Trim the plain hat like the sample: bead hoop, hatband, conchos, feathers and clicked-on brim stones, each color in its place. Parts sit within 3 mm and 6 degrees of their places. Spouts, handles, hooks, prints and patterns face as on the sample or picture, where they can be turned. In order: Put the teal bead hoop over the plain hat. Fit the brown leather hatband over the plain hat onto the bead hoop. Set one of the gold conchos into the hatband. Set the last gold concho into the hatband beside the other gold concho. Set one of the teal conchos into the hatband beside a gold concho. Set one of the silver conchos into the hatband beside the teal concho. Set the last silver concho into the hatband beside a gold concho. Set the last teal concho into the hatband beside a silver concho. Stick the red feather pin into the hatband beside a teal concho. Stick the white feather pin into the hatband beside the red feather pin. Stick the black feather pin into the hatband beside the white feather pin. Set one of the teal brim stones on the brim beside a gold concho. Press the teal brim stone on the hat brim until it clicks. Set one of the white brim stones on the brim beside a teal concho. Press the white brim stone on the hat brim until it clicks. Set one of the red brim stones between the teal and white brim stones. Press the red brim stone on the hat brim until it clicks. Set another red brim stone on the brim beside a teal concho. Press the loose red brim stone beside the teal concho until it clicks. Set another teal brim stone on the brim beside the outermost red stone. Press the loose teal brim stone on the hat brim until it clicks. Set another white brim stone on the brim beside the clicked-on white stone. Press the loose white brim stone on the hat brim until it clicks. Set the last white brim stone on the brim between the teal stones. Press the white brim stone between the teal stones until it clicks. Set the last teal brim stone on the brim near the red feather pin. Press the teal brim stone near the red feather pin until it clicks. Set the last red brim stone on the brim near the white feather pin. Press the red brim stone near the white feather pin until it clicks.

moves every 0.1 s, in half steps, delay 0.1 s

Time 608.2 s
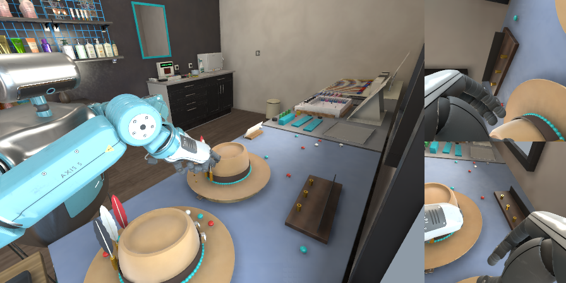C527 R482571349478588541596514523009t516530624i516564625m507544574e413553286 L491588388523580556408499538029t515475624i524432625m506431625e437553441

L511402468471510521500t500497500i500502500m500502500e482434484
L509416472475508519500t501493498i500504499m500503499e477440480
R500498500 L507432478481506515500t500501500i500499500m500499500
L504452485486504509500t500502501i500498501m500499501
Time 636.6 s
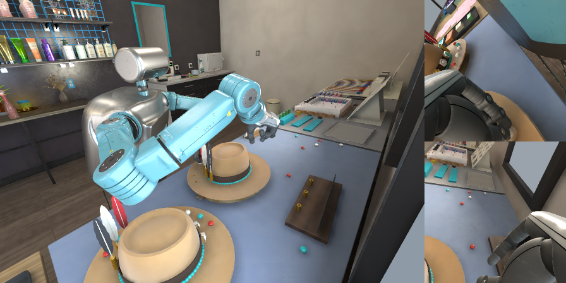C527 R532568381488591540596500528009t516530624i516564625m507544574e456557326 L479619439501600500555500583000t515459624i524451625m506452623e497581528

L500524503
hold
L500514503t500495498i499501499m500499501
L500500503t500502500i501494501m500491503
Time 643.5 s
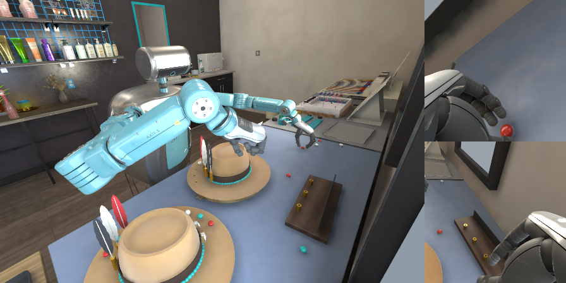C527 R520568362502591542600500494009t516530624i516564625m507544574e431557336 L617628478500600500408500539025t515473625i524433625m507433625e538577533

L500504500
hold
hold
Lt500494500i500504500m500505500
hold
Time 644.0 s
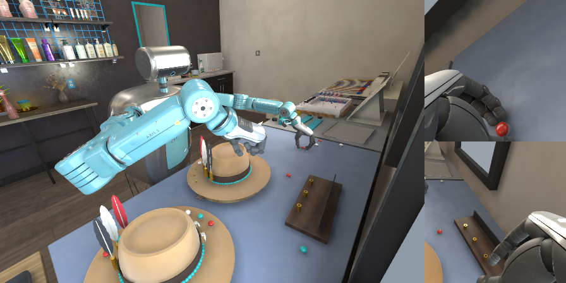C527 R520568362502591542600500494009t516530624i516564625m507544574e431557336 L616630478500600500408500539025t515473625i524433625m507433625e538577533

Lt500494500i500504500m500505500
Lt500495500i500504500m500505500
Lt500495500i500504500m500505500
Lt499500500i500504500m500499500
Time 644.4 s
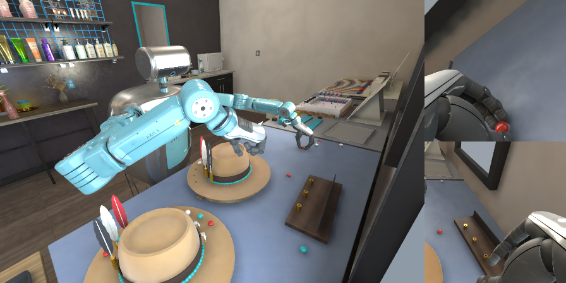C527 R520568362502591542600500494009t516530624i516564625m507544574e431557336 L616630478500600500408500539013t516467625i524439625m507439626e538577533

Li500505500m500499499
Lt500493498i499501500m500504499
Lt501487496i499502499m500507498
Lt502488497m500505499
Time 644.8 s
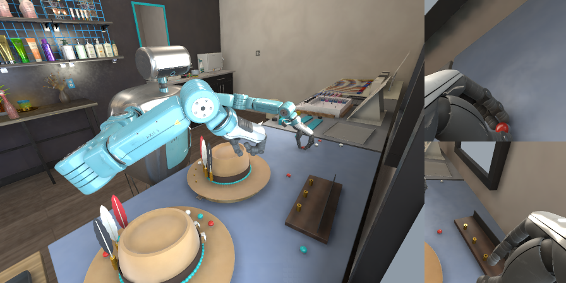C527 R520568362502591542600500494009t516530624i516564625m507544574e431557336 L616630478500600500408500539012t515467625i524441626m507439626e538577533

Lt501489497i499503499m499506498
hold
L500492500i499504498
L500474500
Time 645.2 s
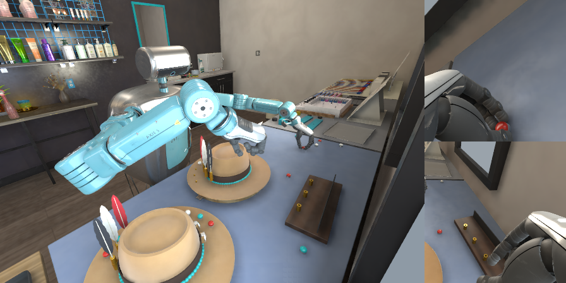C527 R520568362502591542600500494009t516530624i516564625m507544574e431557336 L616630478500600500408500539011t516465625i523440626m506439626e538577533

L490456497500506500500
L470444493500518500500e499472532
L448438488500532500500
L431434485500544500500
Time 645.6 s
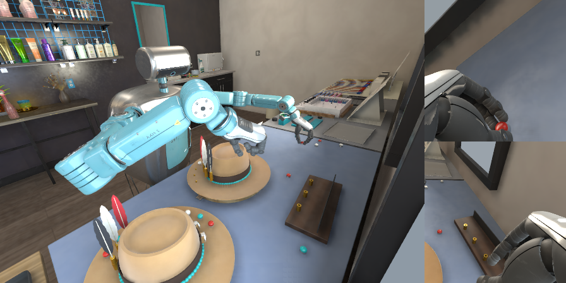C527 R520568362502591542600500494009t516530624i516564625m507544574e431557336 L612620477500600500412500547010t516465625i523440625m506440626e538574537

L416432481499552502500t501488496i500505499m500507497
L407432480500556503500t501487496m500508497
L404430477502558501500t501486495i499506498m500508496
L404426477500560500500
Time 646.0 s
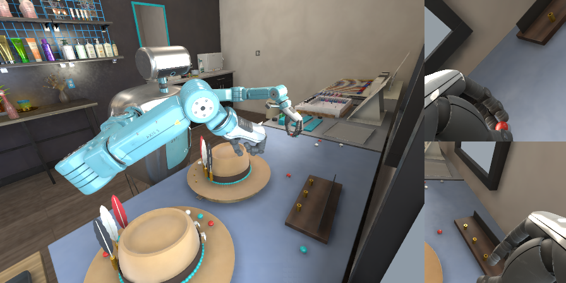C527 R520568362502591542600500494009t516530624i516564625m507544574e431557336 L594606473500600500436500577010t516465625i524440625m506440626e536569547

L404428477499560502500
L404428477500560503500
L404428477500560503500e502472497
L403428476500560503500
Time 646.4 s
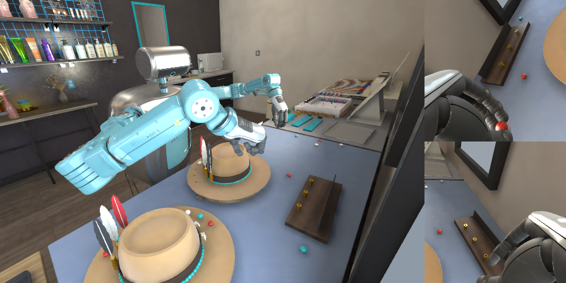C527 R520568362502591542600500494009t516530624i516564625m507544574e431557336 L574590469501600500474500597010t516465624i524441625m506440625e535565550

L404430477500560503500
L404436477499560502500
L404448477500560500500
L404464477502558501500
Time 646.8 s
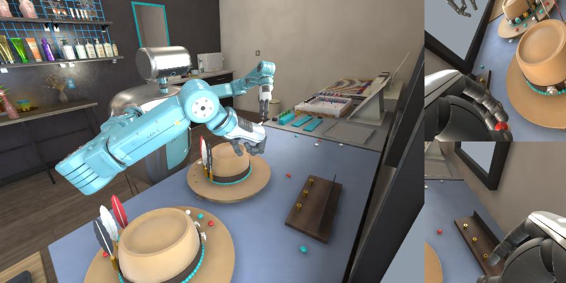C527 R520568362502591542600500494009t516530624i516564625m507544574e431557336 L554576464501600500517500599010t516465624i524441625m506440625e536560547

L404482475500558503500
L405500476500560503500t500487496e509502464
L406520479499560502500
L406538479500558500500
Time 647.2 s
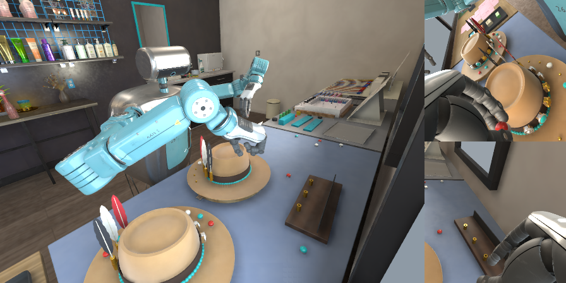C527 R520568362502591542600500494009t516530624i516564625m507544574e431557336 L534574459501600500557500582010t516465624i524441625m506440625e538559539

L406558479502558501500t500488496i499504499
L407576477502558501500t500489497m500507497
L409586478499556502500t499490497i499503499
L409590478499556502500e500548444
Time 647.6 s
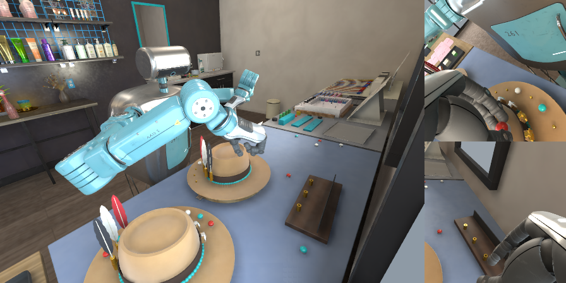C527 R520568362502591542600500494009t516530624i516564625m507544574e431557336 L513587455501600500586499551010t516465625i524441625m507440625e540566530

L410588479500554500500t500489497
L416582481500552500500
L427572484500546500500t500488496i500504499
L440560487500536500500t500489497i500503499
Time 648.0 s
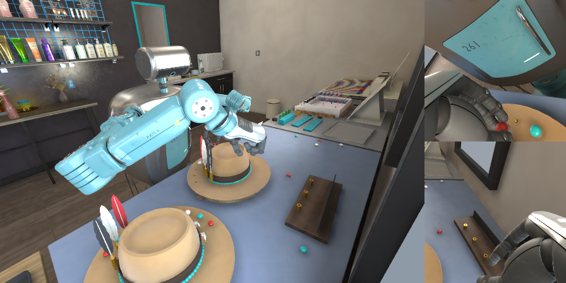C527 R520568362502591542600500494009t516530624i516564625m507544574e431557336 L495606451501600500599499513010t515466625i523441625m507440625e539576517

L456544489500526500500t500490497
L469530491499518502500
L482516497499512502500
L493506500
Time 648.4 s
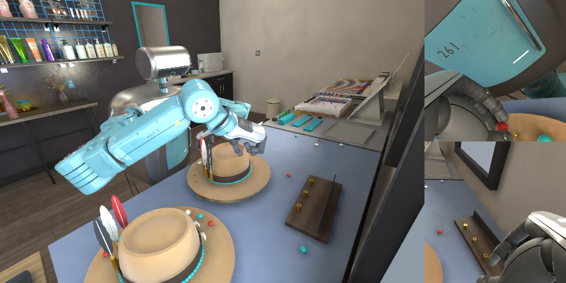C527 R520568362502591542600500494009t516530624i516564625m507544574e431557336 L486614449500600499600500495010t515466625i524441625m507440625e536583507

hold
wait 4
L503500500
hold
hold
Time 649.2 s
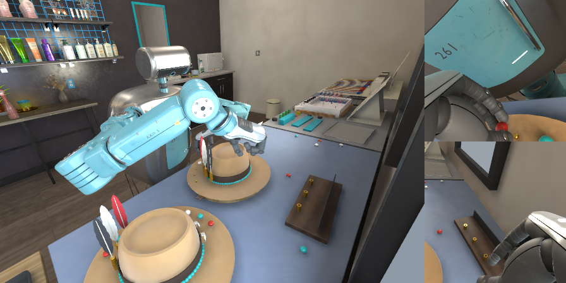C527 R520568362502591542600500494009t516530624i516564625m507544574e431557336 L486614449500600499600500494010t515466625i524441625m507440625e536583507

hold
L499512502
L499524502
L500526500
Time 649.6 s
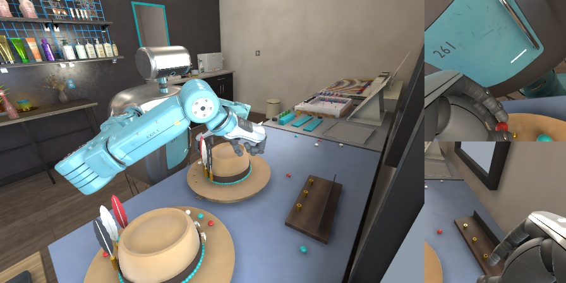C527 R520568362502591542600500494009t516530624i516564625m507544574e431557336 L486616449500600499600500494010t515466625i524441625m507440625e536584507

L500522500
L500518500
L500514500
L500508500
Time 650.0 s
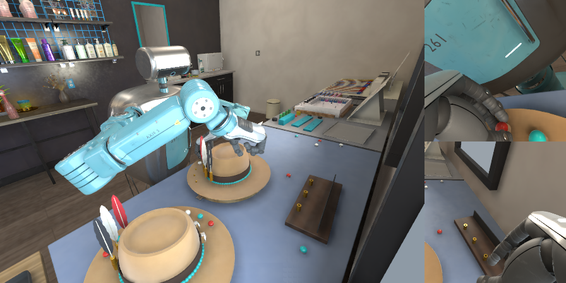C527 R520568362502591542600500494009t516530624i516564625m507544574e431557336 L486620449500600499600500494010t515466625i524441625m507440625e535587508

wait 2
Lt500495499i500501500m499504499
Lt500499500i500500501m500501500
Lt500501500i500499500m500499500
Lt500501500i500498500m500498500
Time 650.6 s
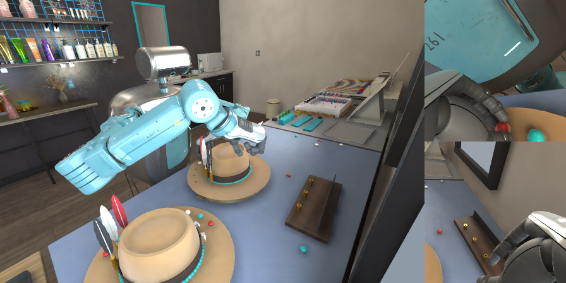C527 R520568362502591542600500494009t516530624i516564625m507544574e431557336 L486621449500600499600500494012t515467625i524440625m506440625e535587508

Lt500502500i500497500m500497500
Lt500502500i500497500m500497500
Li500499500
Lt500502500
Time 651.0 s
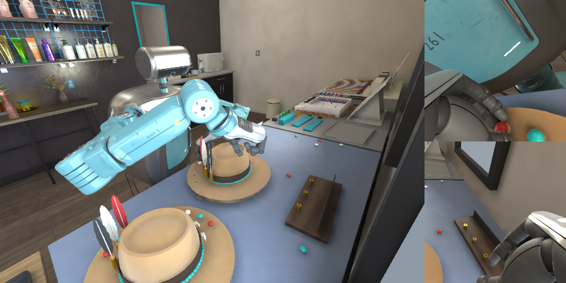C527 R520568362502591542600500494009t516530624i516564625m507544574e431557336 L486621449500600499600500494017t515469625i524437625m507436625e535587508

Lt500501499
Li500499500m500501500
L500494500
L497482500
L497478500
hold
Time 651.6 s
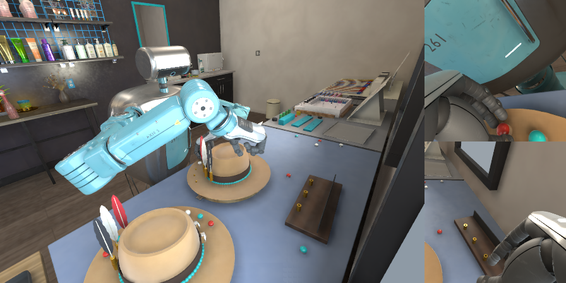C527 R520568362502591542600500494009t516530624i516564625m507544574e431557336 L485619449500600499600500494019t515470624i524437625m507437625e535586508

hold
hold
Lt500496500i500505500m500505500
hold
Lt500496500i500505500m500506500
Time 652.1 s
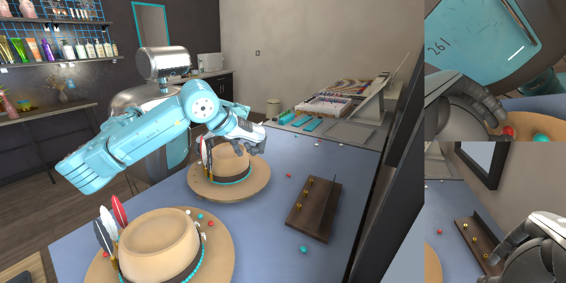C527 R520568362502591542600500494009t516530624i516564625m507544574e431557336 L485618449500600499600500494017t515470624i524438625m507438626e535586507

Lt500496500i500505500m500506500
Lt500496500i500505500m500506500
Lt500496500i500506500m500506500
Lt500496500i500505499m500501499
